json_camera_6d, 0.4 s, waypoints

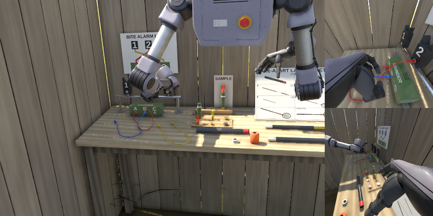R 515 -171 1515, -39 92 5, -62 -30 72, 96, tips 15 -12 123, 26 105 124, 5 106 125, -16 106 122, -40 102 103. L -67 -53 1784, 12 61 78, 99 -16 -3, 9, tips 15 -30 109, 22 -63 110, 5 -43 74, -11 -40 66, -27 -38 59. Base. Camera 696, -6 -94 -34
{"right": {"position": [0.515, -0.171, 1.515], "rotation": [-0.680, -0.252, -0.689, -0.621, -0.301, 0.723], "gripper": 0.096, "thumb": [0.015, -0.012, 0.123], "index": [0.026, 0.105, 0.124], "middle": [0.005, 0.106, 0.125], "ring": [-0.016, 0.106, 0.122], "little": [-0.040, 0.102, 0.103]}, "left": {"position": [-0.067, -0.053, 1.784], "rotation": [-0.105, -0.774, 0.625, 0.987, -0.158, -0.030], "gripper": 0.009, "thumb": [0.015, -0.030, 0.109], "index": [0.022, -0.063, 0.110], "middle": [0.005, -0.043, 0.074], "ring": [-0.011, -0.040, 0.066], "little": [-0.027, -0.038, 0.059]}, "base": [0.000, 0.000, 0.000]}

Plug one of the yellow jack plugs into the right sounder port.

{"right": {"position": [0.515, -0.170, 1.514], "rotation": [-0.680, -0.252, -0.689, -0.621, -0.301, 0.724], "gripper": 0.096, "thumb": [0.015, -0.012, 0.123], "index": [0.026, 0.105, 0.124], "middle": [0.005, 0.106, 0.125], "ring": [-0.016, 0.106, 0.122], "little": [-0.040, 0.102, 0.103]}, "left": {"position": [-0.039, 0.010, 1.717], "rotation": [-0.162, -0.762, 0.627, 0.983, -0.180, 0.036], "gripper": 0.009, "thumb": [0.016, -0.030, 0.109], "index": [0.022, -0.063, 0.110], "middle": [0.005, -0.044, 0.074], "ring": [-0.011, -0.040, 0.066], "little": [-0.027, -0.038, 0.059]}, "base": [0.000, 0.000, 0.000]}
